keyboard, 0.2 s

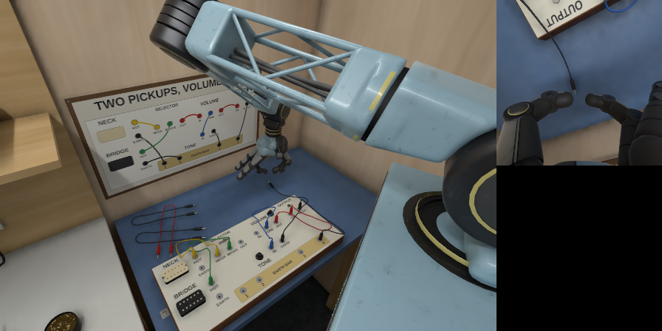R 97 637 835, 0 100 0, -99 -1 -14, 19, tips 0 -22 158, 30 124 157, 0 20 160, -30 125 157. Base. Camera 724, 1 59 81, 100 -2 0

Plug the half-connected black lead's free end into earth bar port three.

> d8 f26 w2 q6
